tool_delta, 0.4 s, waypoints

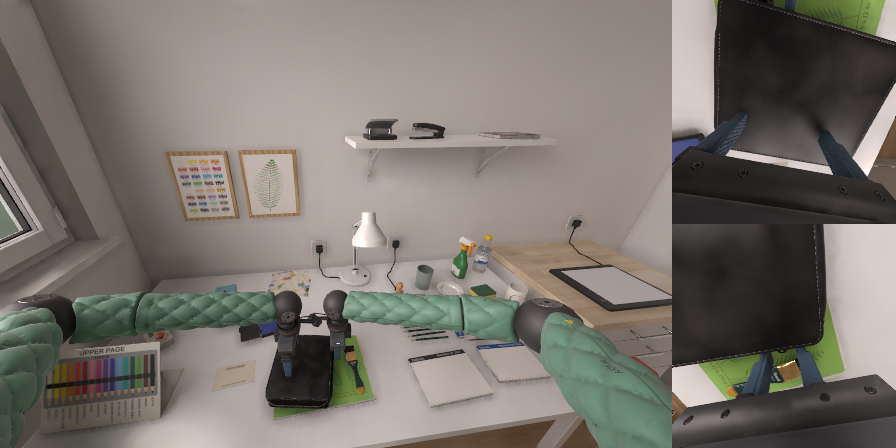R 5 745 548, 0 100 0, -2 0 100, 32. L -140 712 506, 0 100 -1, -3 -1 -100, 100. Base. Camera 791, 0 43 90, 100 0 0

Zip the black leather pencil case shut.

R503461500500500505499 L499500511501500500499 B500500500
